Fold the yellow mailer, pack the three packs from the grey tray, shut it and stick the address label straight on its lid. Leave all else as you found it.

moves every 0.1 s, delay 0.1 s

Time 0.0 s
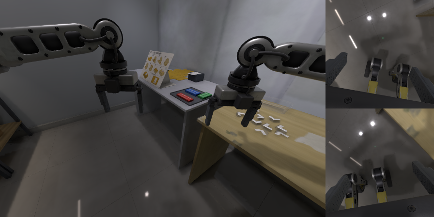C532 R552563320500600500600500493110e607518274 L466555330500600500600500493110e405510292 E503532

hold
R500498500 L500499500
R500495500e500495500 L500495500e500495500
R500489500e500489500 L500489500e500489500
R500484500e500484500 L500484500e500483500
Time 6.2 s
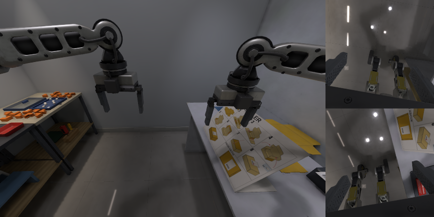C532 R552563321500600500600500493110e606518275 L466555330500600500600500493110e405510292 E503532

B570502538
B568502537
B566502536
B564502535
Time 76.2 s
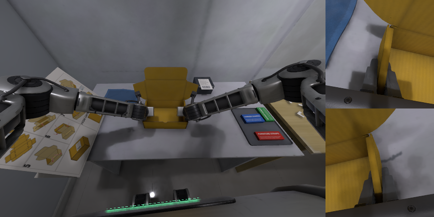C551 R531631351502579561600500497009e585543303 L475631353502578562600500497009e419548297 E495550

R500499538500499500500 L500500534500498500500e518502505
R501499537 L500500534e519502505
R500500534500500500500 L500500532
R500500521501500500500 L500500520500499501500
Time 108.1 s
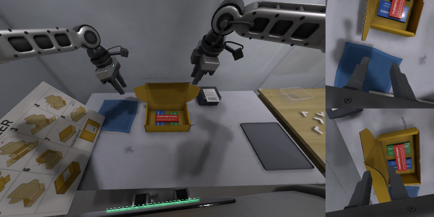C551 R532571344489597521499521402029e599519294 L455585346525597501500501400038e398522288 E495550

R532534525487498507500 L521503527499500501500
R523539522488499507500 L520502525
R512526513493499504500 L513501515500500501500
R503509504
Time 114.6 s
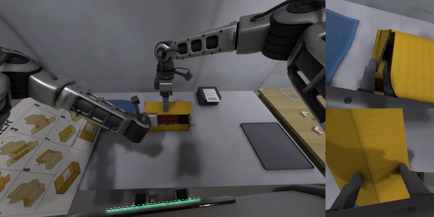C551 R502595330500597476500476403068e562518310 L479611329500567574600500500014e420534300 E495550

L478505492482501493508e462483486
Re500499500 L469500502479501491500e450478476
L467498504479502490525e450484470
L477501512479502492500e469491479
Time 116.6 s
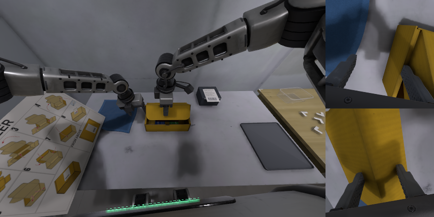C551 R503602330501599512499512401057e562510308 L466621340518598509598482500079e407534294 E495550

R501518503528500500497e486513505
R500516503524500501500e492528508
R500515501518500501500e494531507
R499514498508501500500e497523505
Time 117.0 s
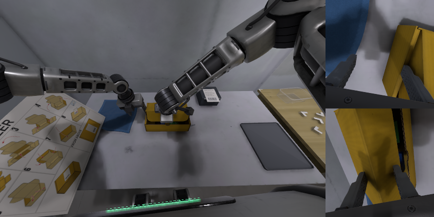C551 R503609330500587550500550413047e556514310 L466621340518598509598482500079e407534295 E495550

R499513497499501500500e498513502
R500509499497500500500e501506501
R500505501
hold
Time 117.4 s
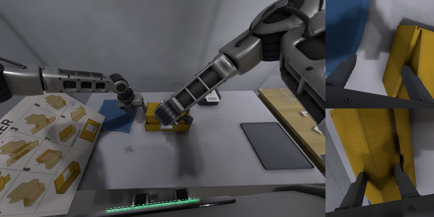C551 R502612328500584555499555416048e555519311 L466621340518598509598482500079e407534295 E495550

hold
R500503499491500499511e509504500
R500504495484500499522e517506500
R500504494481500500500e518505500
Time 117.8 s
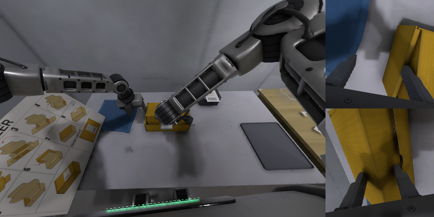C551 R503613327500586551500551414056e557520311 L466621340518598509598482500079e407534295 E495550

R500502493481500500500e512501499
R500507493481500500500
R500512493480500500500 L498506500
R500514495481500500500 L499498502
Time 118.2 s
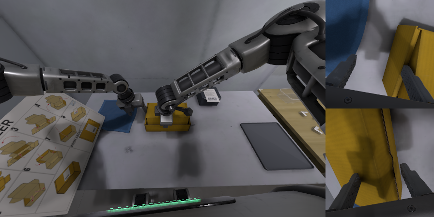C551 R502614325500597526499526403071e563521311 L466621340518598509598482500080e407534294 E495550

R500514497484500500500 L499490503
R500510498489500500500 L499489503e502489502
R500506499493500500500 L499495501500501501500
R500504500
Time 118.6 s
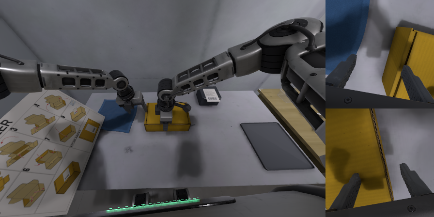C551 R502619323500600503499503400070e564527311 L466618340516598509599484500080e407532294 E495550

R502500500499501500500 L500498500500499500488
R507485499498504502500 L502485499502496500500
R512472497496508504496 L505472499503492499478
R515481491493516509500 L509476500499484497500
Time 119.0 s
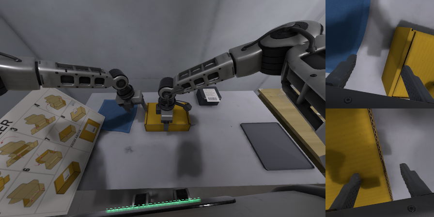C551 R504617322498600499497499400070e566527310 L466615340516598510599484502080e407529294 E495550

R514500485489522513496 L512489502494477496469
R514509485487525514500e540514487 L514497505491474496500e512500506
R513508488488525514497e539514484 L516498505490473495490e515502508
R513506491488525515500e539516480 L516498504491473495500e514502507
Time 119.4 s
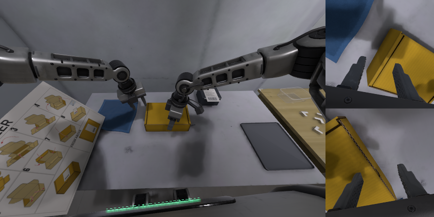C551 R510614317479597489469482406062e583528305 L471608341517598509593481533049e409527295 E495550

R513505494488526515496 L516498504491473495491e514503507
R514502498488525514500 L516498505491473495500
R514500502488525514496 L516498505491473495490
R517501504488525514500 L516498505491473495500
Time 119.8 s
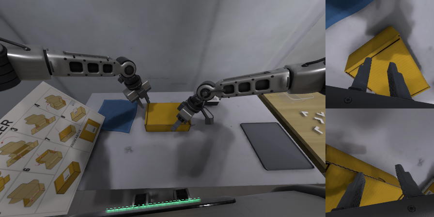C551 R515615315453587485444458429054e599535295 L478607343522597503570482570029e415528298 E495550

R519501507487525515500 L517498505491473495491
R521501511487525514500 L516498505491473495500
R523501515488525514495 L516498505491473495490e509500503
R527500519488525514500 L516498505491473495500e509499503
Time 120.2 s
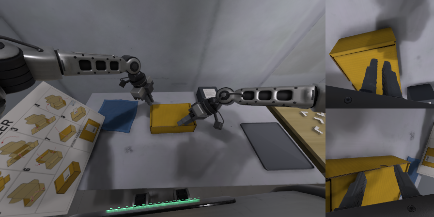C551 R523614318431572493435434463050e611541283 L485606345529596500534490593010e419530299 E495550

R531497523488526514497 L515497505492475496500e509499503
R533497525488526514500 L510499503495485498500
R535497526488525515496 L503500501499495499500
R539497527489525515500
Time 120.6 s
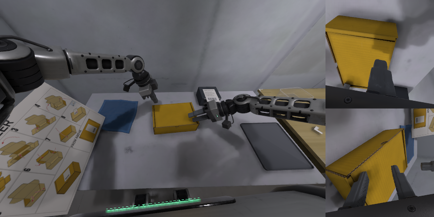C551 R536614327418555512444417501041e618545271 L491606347534594500501500600000e423530300 E495550

R543498528489525514497 L499500500500500500500
R547500529488525514500
R551502530488525515496
R554503530488525515500
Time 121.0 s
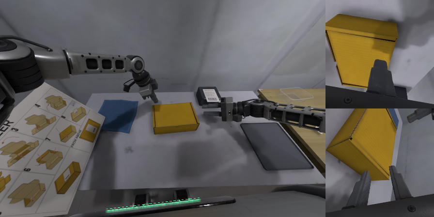C551 R555613339416541535470410533034e620548264 L491606347534594500500500600000e423530300 E495550

R551504527489524513500
R532502517494515508500
hold
hold
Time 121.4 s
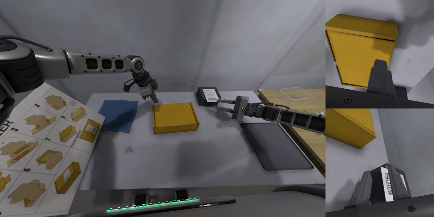C551 R575614349424532556500413550030e620551263 L491606347534594500500500600000e423530300 E495550

hold
R500501500
hold
R500505508500500500496
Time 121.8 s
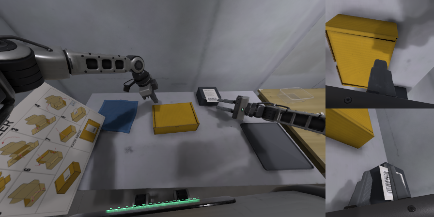C551 R575614350424532556501413550030e620551263 L491606347534594500500500600000e423530300 E495550

R500512524e486513522
R499513529500499500494
R499507520
R500503507500500500480
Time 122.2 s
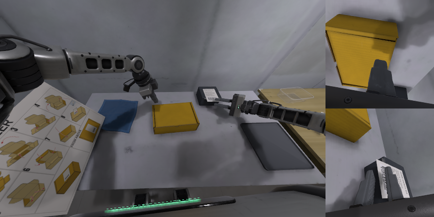C551 R575617357423532556500413550020e615555270 L491606346534594500500500600000e423530300 E495550

R501501502
hold
hold
R501501498
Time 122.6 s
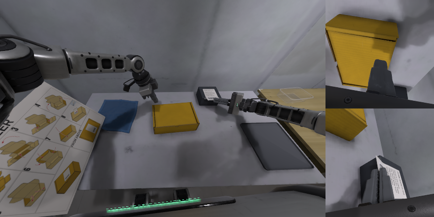C551 R575617360423530556501413549002e614556273 L491605347534594500500500600000e423530301 E495550

R501491494
R500476491
R500456490498500499500
R490452489
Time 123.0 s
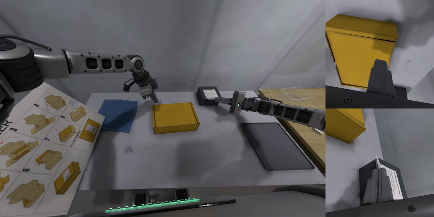C551 R575612358423531556501413550000e617552269 L491606346534594500500500600000e423530300 E495550

R473466482500498500500
R459481476500497500500
R452490473500497500500
R450496471500497500500 L503500499500499500500
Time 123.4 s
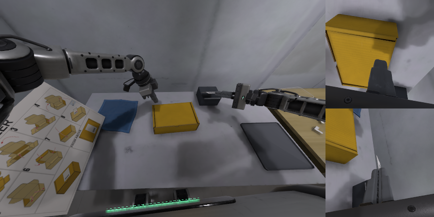C551 R565596351423532554499413550000e623542261 L491606347534594500500500600000e423530300 E495550

R450499471500497501500 L509500497500497500500
R450499471500496501500 L513500496500496500500
R450499471500496500500 L513500495500496500500
R449501475 L513500495500496500500
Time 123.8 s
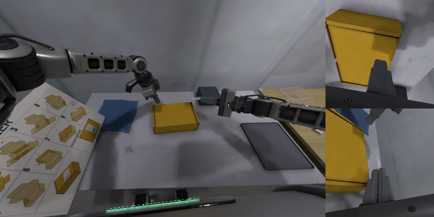C551 R542595338420532551497414550000e623543259 L495606345534594501497500600000e424529301 E495550

R446507482500499500500 L514500495500496500500
R458508490 L511500497500497500500
R480504496
hold
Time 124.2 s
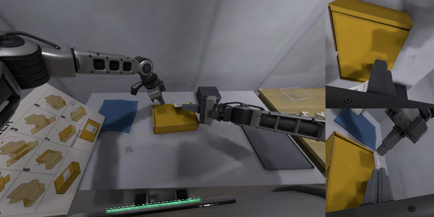C551 R521597331419532549496414550000e619552264 L500606343534594503491500600000e427528301 E495550

hold
hold
hold
R501510497
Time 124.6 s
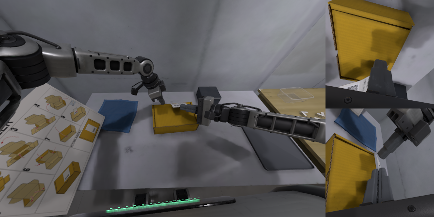C551 R520597330419532549496413550000e619553264 L500606343534594503491500600000e428528301 E495550

R501520494
R501525491
R501526489 L503501500
R501525489 L515505504
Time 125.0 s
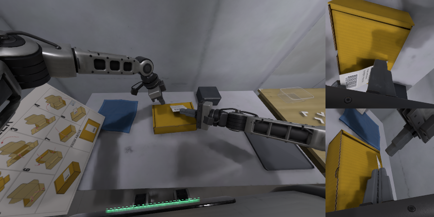C551 R520604328419532549496413550000e618558261 L500606343534594503491500600000e427528301 E495550

R500522491 L528510509e532509506
R501517495 L535513511
R501510498 L534515511
R500505499 L524522508
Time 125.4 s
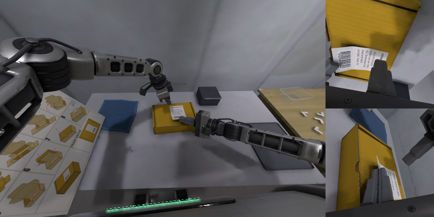C551 R521614324419532549496413550000e616565257 L510610346534594502491501600000e439533303 E495550

L514528505
L506520503
R500500500 L502507501
R500500500500499500500
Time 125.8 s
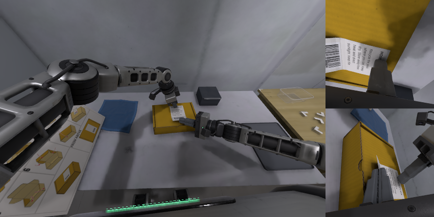C551 R521615324419532549496413550000e616566256 L518618349534594502491501600000e449541302 E495550

hold
hold
R499497502500500500514
R500494501
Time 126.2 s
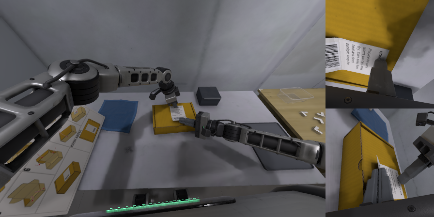C551 R521615324419532549495413550000e616566257 L518619349534594503491500600000e449541302 E495550

R501494488
R502498473500499501486 L499502500
R503503471504500501500
R502508477508500501500
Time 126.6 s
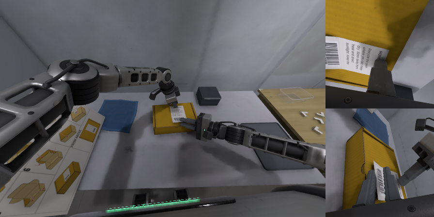C551 R521614319419532548496413550007e618565253 L518619349534594503491500600000e449541302 E495550

R501519489509500501500e492520477
R500526501508500501500e487523489
R499519507505500501500e489517498
R499508508502500500500 L499502498
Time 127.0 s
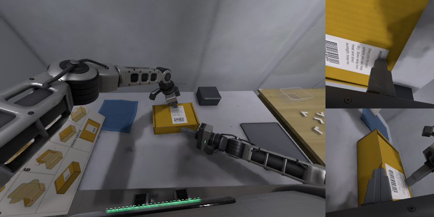C551 R522621314418525552497408539000e614573243 L518618349534594503491500600000e449541302 E495550

R500502506 L500502489
L502502478
L503502471
L503502471e491485501
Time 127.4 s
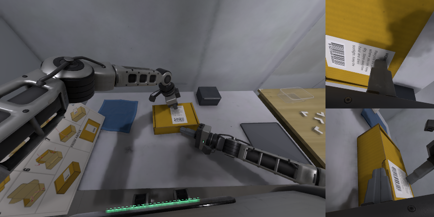C551 R522623315418524552497407537000e613575244 L518619345534594504491499600000e446539302 E495550

L503502471
L503502471
L503502471
L503502473
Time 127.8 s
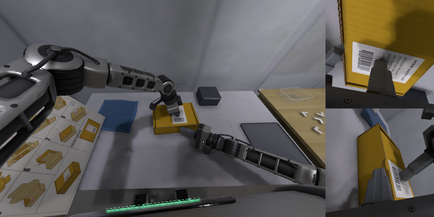C551 R522623316418524552497407537000e613575243 L519619333534594503491500600000e443534303 E495550

L502502483
hold
L501501498
hold
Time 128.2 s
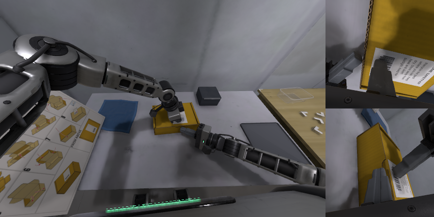C551 R522623316418524552497407537000e613575244 L520619325534594503491500600000e443531303 E495550

L498498499500501500500
L486481497502504500500
R499500501 L471464494504507500510
R498500506 L456463490506511500508e454462490
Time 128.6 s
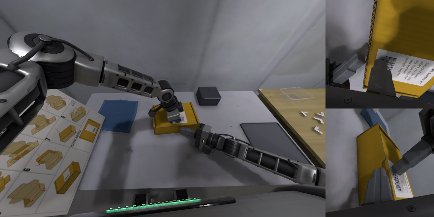C551 R521623316418524552497407537000e613575243 L517616324534594503494499600000e440528303 E495550

R497501511 L447471486508515500504
R496501514 L443476485509517501500
R499499511499500500510 L442476484509517501505
R517492494499500499506 L441476484509517501500e442483465
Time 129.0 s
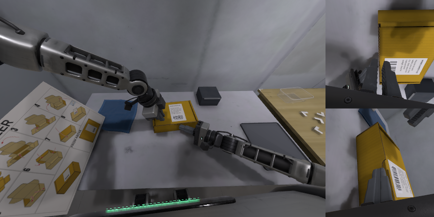C551 R520623320418524552497407537000e612576247 L496603319535594507514488598009e418514297 E495550

R538484477498500498500 L442476484509517501504e442489458
R551480479497501496507 L443476483509517501500e440503450
R557479490496501495511 L442477484509517501504e441514442
R559479496495500495500 L441477485509517501500e446522434
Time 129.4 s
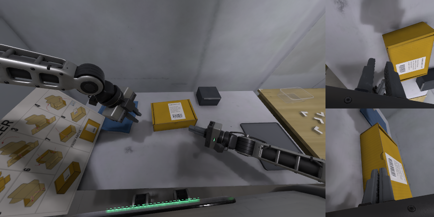C551 R534617314420529552494409541003e620562242 L471592312536593511538475589018e391511279 E495550

R559479496494500495506 L441477484509517501504
R558479496495500495500 L441477484509517502500
R558478498495500495505e493422530 L442476484509517502504
R560478499495501494500e487436520 L442476484508517501500
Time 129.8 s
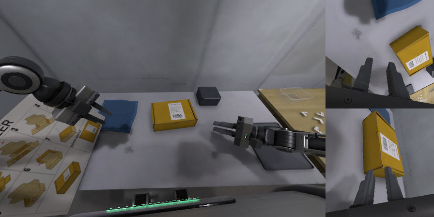C551 R560609312422539549487413548019e627529248 L446582305539591515558464573026e371520249 E495550

R562477498496501494506e484448515 L441476484508517501504
R561478497495500494500 L441477484509516501500
R556480497495500495500 L441477484509516501504
R535488498497500497500 L441477483508517501500
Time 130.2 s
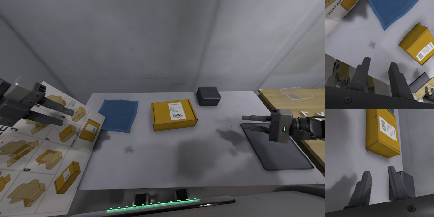C551 R586599310427550546479419555030e620505256 L421572298542589517574456551034e368533224 E495550

R513496500 L441478484508517501507
L439483487509517501500e503511491
L437491490509517501510e502509496
L436499494509517501500
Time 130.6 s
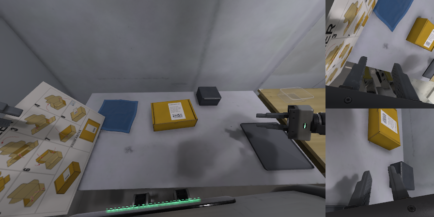C551 R595595310428553545477421557030e618501257 L395563292546587518584451524045e369540214 E495550

L441508498508516501492
L471522503505510501500
L503534507502504502489
L519539508
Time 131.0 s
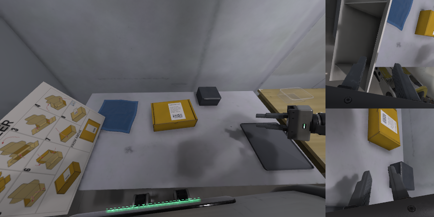C551 R595596310428553545477421557030e619502257 L374567291550585517586450501047e369539216 E495550

L520536507e501505497
L512522504
L503507502
hold
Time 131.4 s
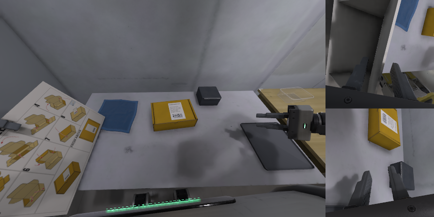C551 R595595310428553545477421557030e619501257 L382581294548586517587451500040e370540214 E495550

hold
L500500500500500500474
hold
hold
hold
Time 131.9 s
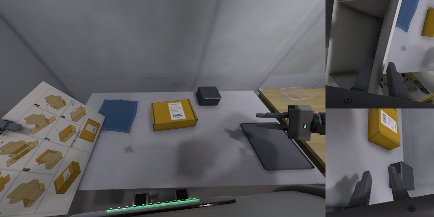C551 R595595310428553545477421557030e619501257 L382581294548586517587451500014e370540214 E495550

L500500500500500500486
hold
L500498500
L500491500
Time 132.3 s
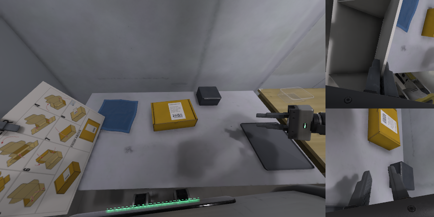C551 R595595310428553545477421557030e619501257 L382581294548586517587451500003e370540214 E495550

L502484500500501500500
L512481502500510499500
L522483503500521499500
L529489504500527500500
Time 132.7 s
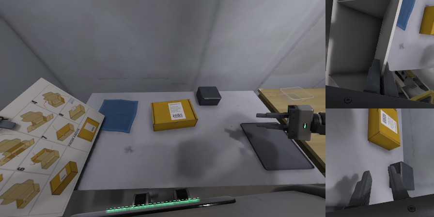C551 R595595310428553545477421557030e619501257 L384575294549586514587451494003e369539216 E495550

L532495503500530500500
L534497501500531499500
L534498500500531499500
L534499499500531500500e502480530
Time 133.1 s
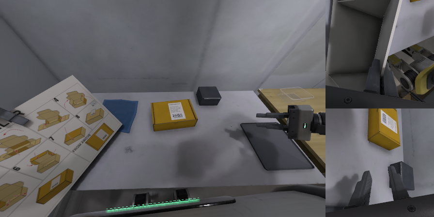C551 R595595310428553545477421557030e619501257 L397573295551586491576451457003e368530228 E495550

L535499498500530500500e504478532
L539500498500530500500e507478536
L543501498500531499500e510479539
L547502498499531499500
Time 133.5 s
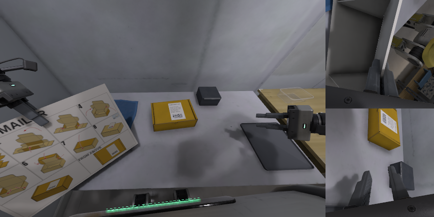C551 R595596310428553545477421557030e619502257 L413573294541586469548451427003e370522242 E495550

L550502498500529500500
L552502499500523500500
L553501500500515500500e526486543
L554500501499509500500e528487540
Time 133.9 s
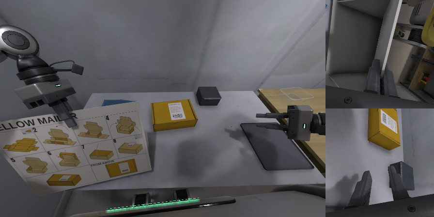C551 R595596310428553545477421557030e619502257 L434574293524586455513451414003e378514262 E495550

L554499502500506500500e531489538
L555499503500505499500e534493537
L555500503500504499500e539494536
L555500504500502500500e540496533
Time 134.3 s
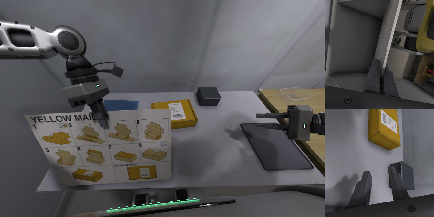C551 R595596310428553545477421557030e619502257 L458575293518586452502451413003e391509279 E495550

L555500505500500500500e542498530
L554500505e543498526
L554500505e544500523
L555500505e546502520
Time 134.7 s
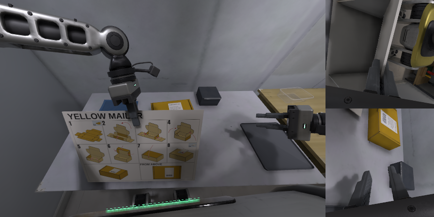C551 R595596310428553545477421557030e619502257 L482575294517586451499451413003e410508291 E495550

L555500505e548504517
L554500505e548504513
L554499506e549506510
L555500505
